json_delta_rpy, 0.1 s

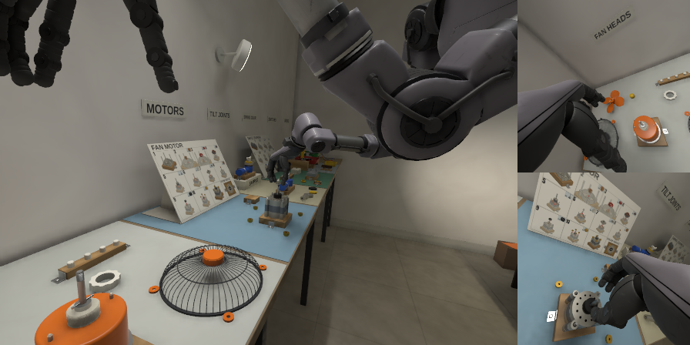R 353 -466 159, 1 0 -100, 59 -81 0, 37, tips 15 21 124, 23 73 125, 5 72 125, -11 40 66, -27 38 59. L 602 157 394, 0 0 -100, -100 0 0, 96, tips 15 12 123, 26 -105 124, 5 -106 125, -16 -106 122, -40 -102 103. Base. Camera 468 399 360, -5 -98 -20, -100 4 5

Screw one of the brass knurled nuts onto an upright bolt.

{"right": {"position": {"x": 0.9, "y": -1.9, "z": 0.7}, "rotation": {"roll": 0.0, "pitch": 0.0, "yaw": 1.0}, "thumb": {"thumb_x": -0.4, "thumb_y": 1.0, "thumb_z": 0.0}, "index": {"index_x": -0.2, "index_y": -1.0, "index_z": 0.0}, "middle": {"middle_x": 0.0, "middle_y": -1.5, "middle_z": 0.0}}}
